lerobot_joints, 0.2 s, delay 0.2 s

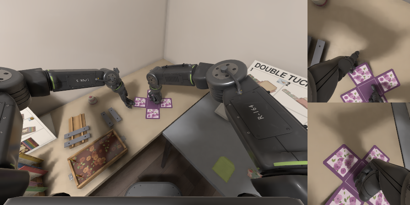R joints 92 4 -121 61 105 -62 144, 583 18 11, 5 61 -79, 4 -80 -60, 0, tips 18 37 68, 15 40 104, 5 36 63, -8 33 56, -19 32 50. L joints 95 38 -117 87 -70 45 -38, 574 102 58, 24 -85 -48, 9 -47 88, 0, tips 50 -85 64, 21 -99 98, 4 -92 110, -11 -83 104, -33 -96 78. Torso joints 668. Base. Head 0 50. Camera 122 -3 534, 64 0 -76, 0 -100 0
{"right_j1.pos": 92.1, "right_j2.pos": 3.6, "right_j3.pos": -121.0, "right_j4.pos": 61.0, "right_j5.pos": 105.2, "right_j6.pos": -62.5, "right_j7.pos": 143.8, "right_grip.pos": 0, "right_thumb_x.pos": 17.9, "right_thumb_y.pos": 36.7, "right_thumb_z.pos": 67.8, "right_index_x.pos": 14.5, "right_index_y.pos": 39.9, "right_index_z.pos": 104.3, "right_middle_x.pos": 4.8, "right_middle_y.pos": 36.5, "right_middle_z.pos": 62.7, "right_ring_x.pos": -8.5, "right_ring_y.pos": 33.4, "right_ring_z.pos": 55.6, "right_little_x.pos": -18.9, "right_little_y.pos": 32.3, "right_little_z.pos": 50.3, "left_j1.pos": 95.2, "left_j2.pos": 38.1, "left_j3.pos": -117.0, "left_j4.pos": 86.9, "left_j5.pos": -69.8, "left_j6.pos": 44.8, "left_j7.pos": -37.5, "left_grip.pos": 0, "left_thumb_x.pos": 50.2, "left_thumb_y.pos": -84.9, "left_thumb_z.pos": 63.9, "left_index_x.pos": 21.2, "left_index_y.pos": -99.3, "left_index_z.pos": 97.9, "left_middle_x.pos": 4.2, "left_middle_y.pos": -92.2, "left_middle_z.pos": 110.3, "left_ring_x.pos": -11.4, "left_ring_y.pos": -82.7, "left_ring_z.pos": 104.0, "left_little_x.pos": -33.1, "left_little_y.pos": -95.9, "left_little_z.pos": 78.2, "t1.pos": 667.8, "forward.pos": 0.0, "left.pos": 0.0, "turn_left.pos": 0.0, "pan.pos": 0.1, "tilt.pos": 50.1}

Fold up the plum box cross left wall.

{"right_j1.pos": 92.7, "right_j2.pos": 3.8, "right_j3.pos": -120.9, "right_j4.pos": 61.8, "right_j5.pos": 105.1, "right_j6.pos": -62.6, "right_j7.pos": 144.3, "right_grip.pos": 0, "right_thumb_x.pos": 17.9, "right_thumb_y.pos": 36.9, "right_thumb_z.pos": 67.8, "right_index_x.pos": 13.6, "right_index_y.pos": 45.1, "right_index_z.pos": 106.1, "right_middle_x.pos": 4.7, "right_middle_y.pos": 35.8, "right_middle_z.pos": 62.9, "right_ring_x.pos": -8.5, "right_ring_y.pos": 33.4, "right_ring_z.pos": 55.5, "right_little_x.pos": -18.3, "right_little_y.pos": 32.5, "right_little_z.pos": 50.8, "left_j1.pos": 95.4, "left_j2.pos": 38.4, "left_j3.pos": -116.9, "left_j4.pos": 87.8, "left_j5.pos": -70.2, "left_j6.pos": 44.5, "left_j7.pos": -36.9, "left_grip.pos": 0, "left_thumb_x.pos": 18.4, "left_thumb_y.pos": -38.2, "left_thumb_z.pos": 68.1, "left_index_x.pos": 14.2, "left_index_y.pos": -42.9, "left_index_z.pos": 105.1, "left_middle_x.pos": 4.6, "left_middle_y.pos": -36.4, "left_middle_z.pos": 63.5, "left_ring_x.pos": -9.0, "left_ring_y.pos": -33.1, "left_ring_z.pos": 56.2, "left_little_x.pos": -19.1, "left_little_y.pos": -32.3, "left_little_z.pos": 51.6, "t1.pos": 666.2, "forward.pos": 0.1, "left.pos": 0.5, "turn_left.pos": 0.1, "pan.pos": 0.1, "tilt.pos": 50.1}
